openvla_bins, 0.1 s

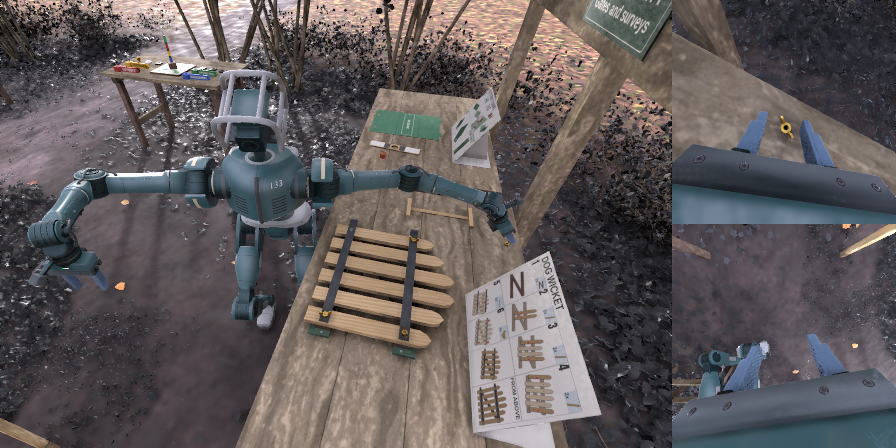R -704 176 935, -2 73 68, -100 -1 -2, 64. L 670 45 1261, 59 57 57, 5 68 -73, 46. Base. Camera 922, 2 -73 -68

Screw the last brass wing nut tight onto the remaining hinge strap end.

128 128 128 128 128 128 149 128 133 132 128 128 127 107 128 128 128
